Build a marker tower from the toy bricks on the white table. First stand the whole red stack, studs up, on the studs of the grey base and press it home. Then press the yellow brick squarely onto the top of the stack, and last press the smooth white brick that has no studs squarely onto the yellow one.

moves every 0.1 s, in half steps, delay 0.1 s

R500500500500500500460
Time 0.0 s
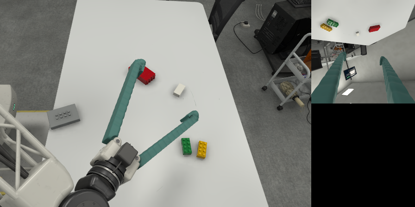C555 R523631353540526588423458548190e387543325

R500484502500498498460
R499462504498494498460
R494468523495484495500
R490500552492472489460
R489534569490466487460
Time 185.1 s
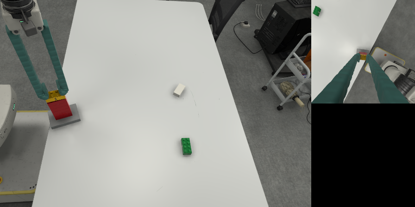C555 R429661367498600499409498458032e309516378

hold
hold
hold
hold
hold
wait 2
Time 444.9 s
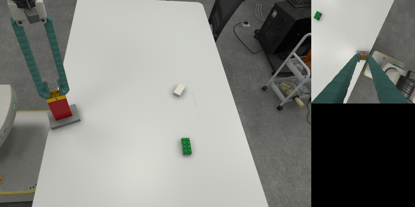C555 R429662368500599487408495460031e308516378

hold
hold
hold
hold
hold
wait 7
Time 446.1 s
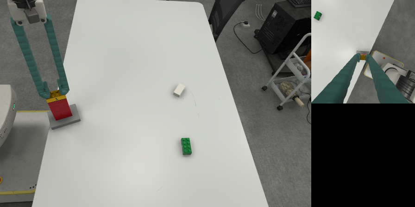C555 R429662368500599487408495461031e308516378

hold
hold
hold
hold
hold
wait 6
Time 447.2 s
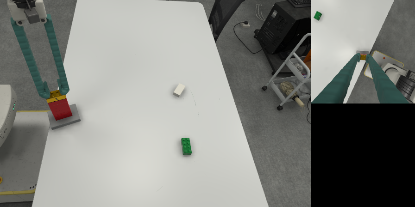C555 R429662368500599487408495461031e308516378

hold
hold
hold
hold
hold
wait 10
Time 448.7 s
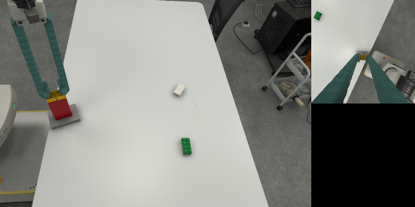C555 R429662368500599487408495461031e308516378

hold
hold
hold
hold
hold
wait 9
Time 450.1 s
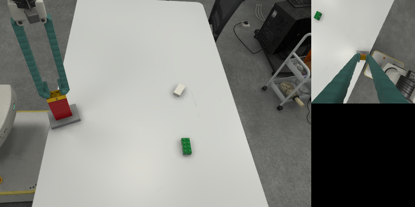C555 R429662368500599487408495461031e308516378

hold
hold
hold
hold
hold
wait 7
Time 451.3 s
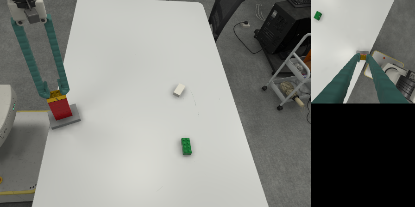C555 R429662368500599487408495461031e308516378

hold
hold
hold
hold
hold
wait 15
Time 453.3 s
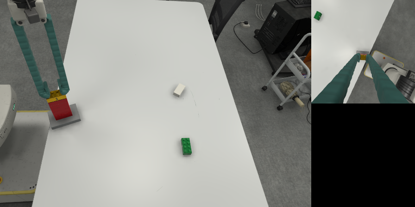C555 R429662368500599487408495461031e308516378

hold
hold
hold
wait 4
R498540500498500511500
R500540498502500514500
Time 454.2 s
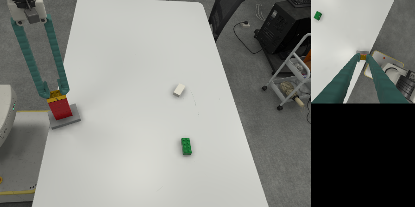C555 R429662368500599488408495461031e309516378

R500540498506500515500
R501540496506500513500
R499540496506500513500
R501540496504500514500
hold
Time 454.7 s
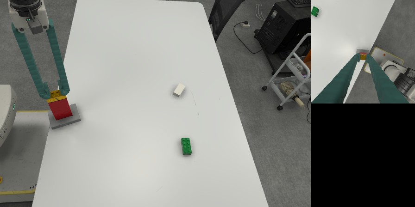C555 R430662368495600498409494460031e315516378

hold
hold
hold
hold
hold
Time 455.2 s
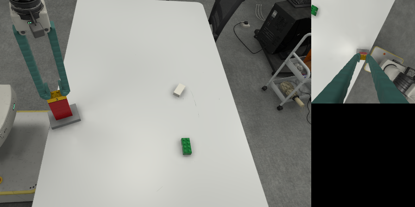C555 R430662367494600499409494460031e315516378

hold
hold
hold
hold
hold
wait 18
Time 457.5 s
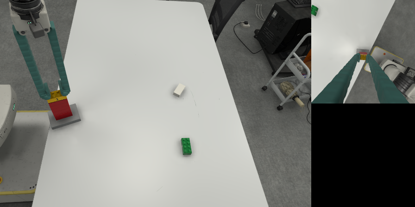C555 R430662367494600499409494460032e315516378

hold
hold
hold
hold
hold
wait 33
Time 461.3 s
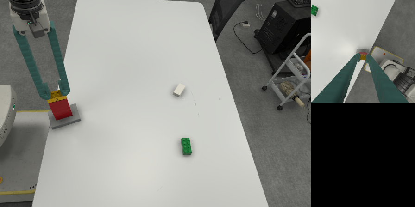C555 R430662367494600499409494460032e315516378

hold
hold
hold
hold
hold
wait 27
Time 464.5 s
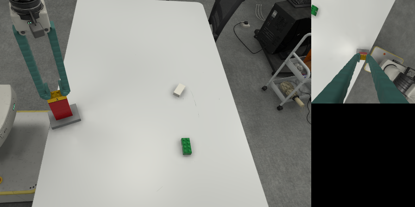C555 R430662367494600499409494460031e315516378

hold
hold
hold
hold
hold
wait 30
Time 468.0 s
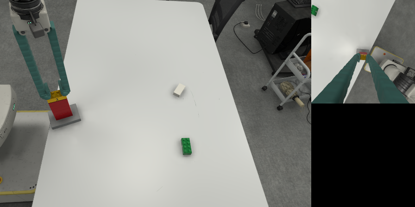C555 R430662367494600499409494460031e315516378

hold
hold
hold
hold
hold
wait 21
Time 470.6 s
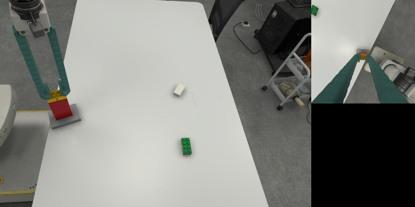C555 R430662367494600499409494460031e315516378

hold
hold
hold
hold
hold
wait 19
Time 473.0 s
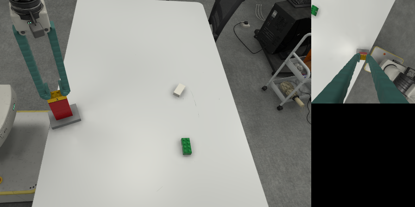C555 R430662367494600499409494460031e315516378

hold
hold
hold
hold
hold
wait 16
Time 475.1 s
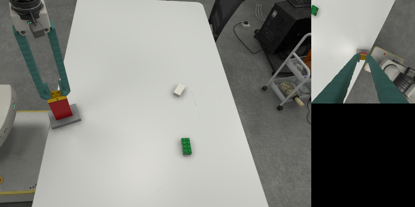C555 R430662367494600499409494460032e315516378

hold
hold
hold
hold
hold
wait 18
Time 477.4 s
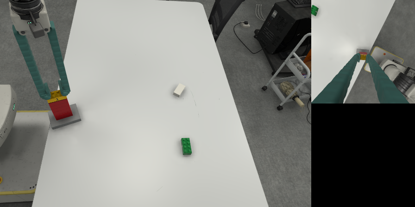C555 R430662367494600499409494460032e315516378

hold
hold
hold
hold
hold
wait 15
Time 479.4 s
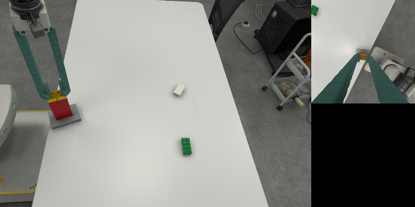C555 R430662367494600499409494460031e315516378

hold
hold
hold
hold
hold
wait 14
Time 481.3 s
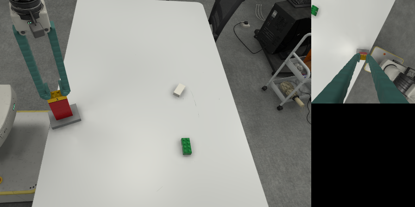C555 R430662367494600499409494460032e315516378

hold
hold
hold
hold
hold
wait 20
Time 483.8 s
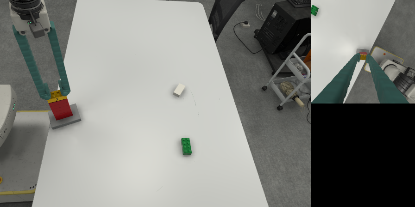C555 R430662367494600499409494460032e315516378

hold
hold
hold
hold
hold
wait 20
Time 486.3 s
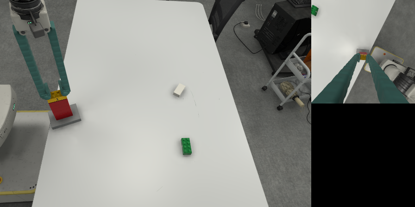C555 R430662367494600499409494460032e315516378

hold
hold
hold
hold
hold
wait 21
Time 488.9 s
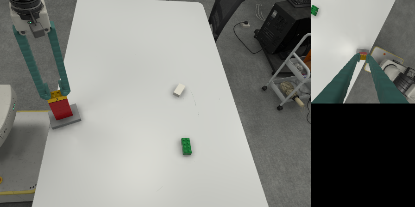C555 R430662367494600499409494460032e315516378

hold
hold
hold
hold
hold
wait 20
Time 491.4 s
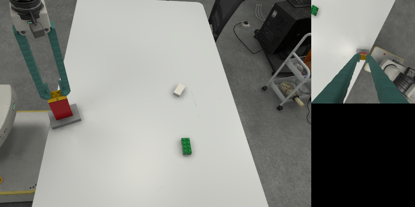C555 R430662367494600499409494460032e315516378

hold
hold
hold
hold
hold
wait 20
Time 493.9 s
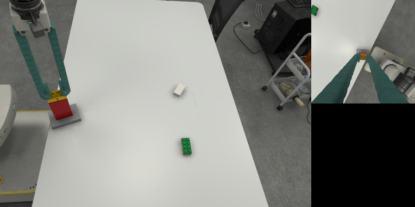C555 R430662367494600499409494460032e315516378

hold
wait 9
R498540498500500512500
R497540496504500514500
R499540496506500513500
R499540494506500513500
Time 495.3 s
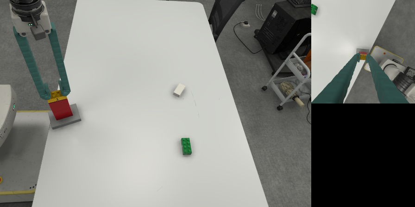C555 R430662367493600502409494460032e317516377

R501540494504500514500
R501540494504500514500
hold
hold
hold
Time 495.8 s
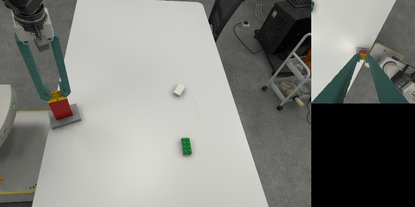C555 R431662367489599508409493459032e322516377

hold
hold
hold
hold
hold
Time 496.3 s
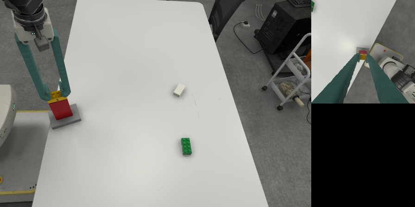C555 R431662366490599508409494459032e322516377

hold
hold
hold
hold
hold
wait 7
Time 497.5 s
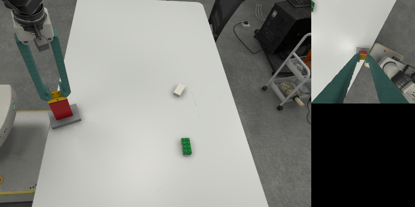C555 R431662366490599508409494459032e321516377

hold
hold
hold
hold
hold
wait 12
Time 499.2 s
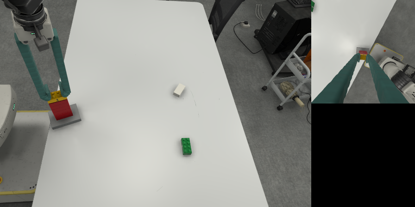C555 R431662366490599508409494459032e321516377

hold
hold
hold
hold
hold
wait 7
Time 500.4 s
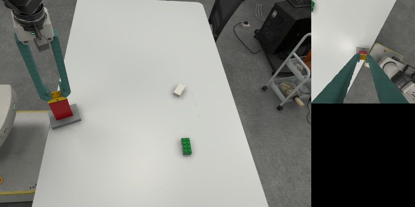C555 R431662366490599508409494459032e321516377

hold
hold
hold
hold
hold
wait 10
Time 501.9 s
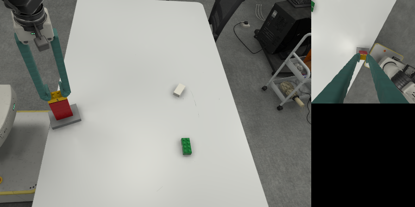C555 R431662366490599508409494459032e321516377

hold
hold
hold
hold
hold
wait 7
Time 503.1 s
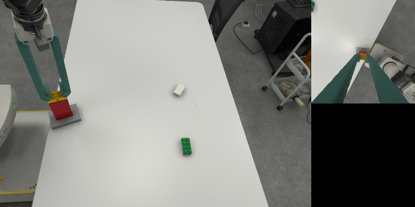C555 R431662366490599508409494459032e322516377

hold
hold
hold
hold
hold
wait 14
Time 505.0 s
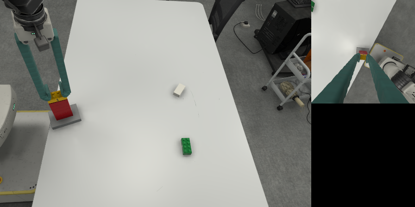C555 R431662366490599508409494459032e322516377

hold
hold
hold
hold
hold
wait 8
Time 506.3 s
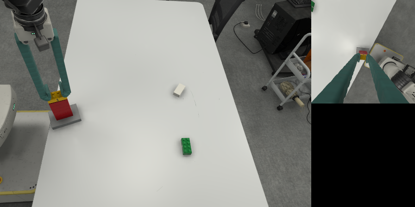C555 R431662366490599508409494459032e322516377

hold
hold
hold
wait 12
R496540499497500505500
R496540499494500501500
